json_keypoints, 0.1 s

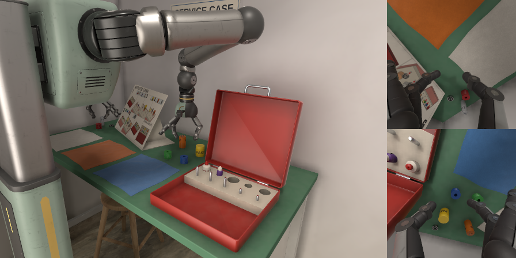R 424 -145 139, 0 0 -100, -44 90 0, 62, tips 0 -40 145, 23 102 129, 0 39 147, -23 102 129. L 373 424 129, -1 0 -100, -62 78 1, 43, tips 0 31 145, 23 -102 129, 0 -30 147, -23 -102 129. Base. Camera -305 -751 481, 75 58 -31, 62 -78 2
{"right": {"points": [424.2, -145.6, 259.0, 441.7, -182.1, 138.9, 405.9, -108.7, 139.1], "thumb": [0.0, -40.4, 145.2], "index": [23.0, 102.3, 129.3], "middle": [0.0, 39.0, 147.1], "ring": [-23.0, 102.3, 129.3]}, "left": {"points": [373.7, 423.6, 249.4, 353.2, 448.6, 129.6, 392.6, 398.9, 129.2], "thumb": [0.0, 31.3, 144.6], "index": [23.0, -102.2, 129.4], "middle": [0.0, -29.9, 146.8], "ring": [-23.0, -102.2, 129.4]}, "base": [0.0, 0.0, 0.000]}

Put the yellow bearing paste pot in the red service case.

{"right": {"points": [459.2, -134.7, 251.7, 481.0, -169.5, 131.8, 438.2, -99.6, 131.7], "thumb": [0.0, -40.8, 145.3], "index": [23.0, 102.4, 129.2], "middle": [0.0, 39.4, 147.1], "ring": [-23.0, 102.4, 129.2]}, "left": {"points": [382.9, 472.1, 247.3, 360.4, 495.4, 127.3, 405.4, 449.4, 127.2], "thumb": [0.0, 32.1, 144.6], "middle": [0.0, -30.0, 146.8]}, "base": [0.0, -0.1, 0.000]}
